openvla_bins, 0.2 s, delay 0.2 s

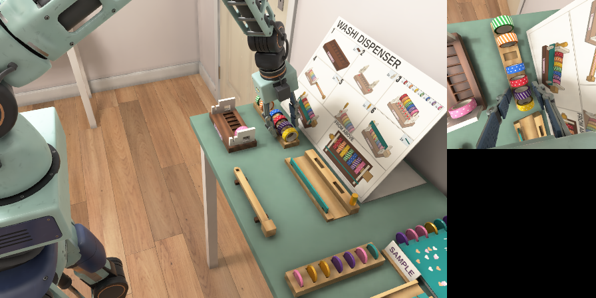R 165 -68 1009, 25 64 72, 90 -42 6, 54. Base. Camera 672, 0 -74 -67

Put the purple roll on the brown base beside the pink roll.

128 128 128 128 128 128 71 128 128 128
